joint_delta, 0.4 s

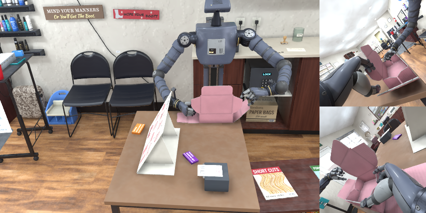R joints 11 40 -30 89 138 -34 -12, 517 -128 869, -5 100 -7, 100 4 -4, 63, tips 18 -9 123, 16 95 126, 6 43 75, -10 40 67, -22 39 60. L joints 49 44 -50 75 133 -65 -82, 568 154 942, 7 -60 -79, -8 79 -61, 48, tips 15 -15 124, 24 -78 126, 6 -79 125, -10 -40 66, -22 -39 60. Torso joints 689. Base. Camera 2164 -158 1828, -86 -12 -49, -10 99 -6

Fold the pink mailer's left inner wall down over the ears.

R499496500489497496491498t486503500i496501499m500500500r500500501l500500500 L412555534460594387361500t500500500m500500500r500500500l500500500 B500500500
